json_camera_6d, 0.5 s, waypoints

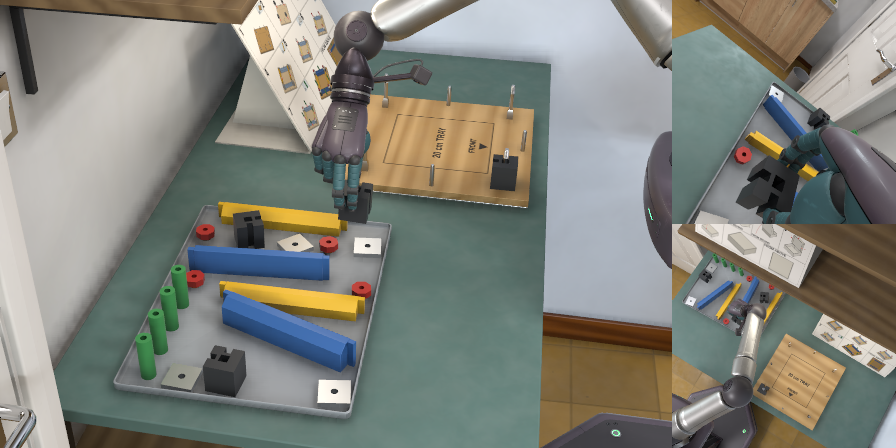R 22 -47 1499, -1 82 57, -22 55 -80, 38, tips 15 20 124, 23 73 126, 6 73 125, -10 41 58, -21 40 53. Base. Camera 1755, 0 -82 -57
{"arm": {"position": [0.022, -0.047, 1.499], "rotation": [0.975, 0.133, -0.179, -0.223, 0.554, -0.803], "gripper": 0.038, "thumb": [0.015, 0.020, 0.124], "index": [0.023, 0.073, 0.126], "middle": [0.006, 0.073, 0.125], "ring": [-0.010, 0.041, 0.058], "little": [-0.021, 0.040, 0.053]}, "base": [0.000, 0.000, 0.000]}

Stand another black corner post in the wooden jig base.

{"arm": {"position": [0.043, -0.134, 1.596], "rotation": [0.822, 0.324, -0.468, -0.569, 0.465, -0.678], "gripper": 0.024, "thumb": [0.017, 0.047, 0.116], "index": [0.022, 0.057, 0.122], "middle": [0.006, 0.059, 0.121], "ring": [-0.010, 0.042, 0.056], "little": [-0.021, 0.041, 0.052]}, "base": [0.000, 0.000, 0.000]}
